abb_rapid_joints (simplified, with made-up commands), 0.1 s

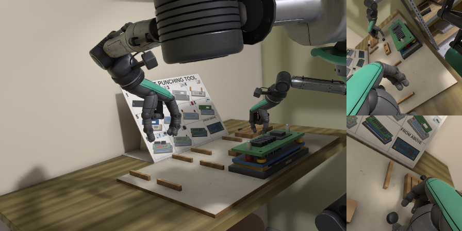R joints 17 40 -22 106 16 -72 45, 520 -281 857, 3 -1 -100, 96 -26 4, 20, tips 15 22 125, 16 71 125, 6 43 74, -10 40 66, -22 39 60. L joints 78 80 -78 101 122 -76 -75, 407 313 1001, 0 0 -100, 0 100 0, 48, tips 15 -15 124, 23 -78 125, 7 -78 126, -10 -40 66, -21 -39 59. Torso joints 307. Base. Camera -152 800 1178, 71 -67 -18, -70 -71 -9
T_ROB_R: MoveAbsJ [17.2,39.7,-22.3,105.6,15.6,-71.8,44.6], v10, fine, tool0;
T_ROB_R: g_MoveTo 20.0;
T_ROB_R: Set_thumb [15.1,22.5,124.5];
T_ROB_R: Set_index [15.6,71.4,125.3];
T_ROB_R: Set_middle [6.1,43.5,74.0];
T_ROB_R: Set_ring [-10.0,40.1,66.1];
T_ROB_R: Set_little [-21.7,39.3,59.6];
T_ROB_L: MoveAbsJ [78.1,80.0,-77.9,100.7,122.4,-76.0,-75.1], v10, fine, tool0;
T_ROB_L: g_MoveTo 48.1;
T_ROB_L: Set_thumb [14.9,-15.2,124.3];
T_ROB_L: Set_index [23.5,-78.1,125.4];
T_ROB_L: Set_middle [6.8,-78.4,125.6];
T_ROB_L: Set_ring [-9.7,-40.1,66.2];
T_ROB_L: Set_little [-21.4,-39.4,59.3];
Set_torso [307.4];
Set_base [0.0,0.0,0.0];

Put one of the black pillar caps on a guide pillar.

T_ROB_R: MoveAbsJ [16.8,39.3,-22.6,104.8,15.0,-70.7,44.7], v40, fine, tool0;
T_ROB_R: g_MoveTo 19.9;
T_ROB_R: Set_thumb [15.3,22.5,124.8];
T_ROB_R: Set_index [15.5,71.4,125.6];
T_ROB_R: Set_middle [6.0,43.5,74.1];
T_ROB_R: Set_ring [-10.0,40.1,66.2];
T_ROB_R: Set_little [-21.5,39.3,59.7];
T_ROB_L: g_MoveTo 48.2;
T_ROB_L: Set_thumb [14.8,-15.5,124.3];
T_ROB_L: Set_index [23.5,-78.5,125.4];
T_ROB_L: Set_middle [6.8,-78.6,125.4];
T_ROB_L: Set_ring [-9.8,-40.3,65.6];
T_ROB_L: Set_little [-21.6,-39.5,59.4];
Set_base [0.1,0.0,0.0];
